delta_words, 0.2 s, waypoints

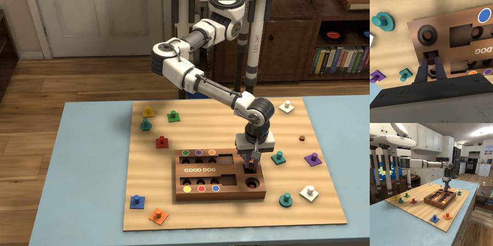R 212 1011 831, 0 100 -1, -100 0 -9, 18. Base. Camera 1093, 0 71 71, 100 0 0

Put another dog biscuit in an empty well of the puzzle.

R down 3 close 4 B500500500
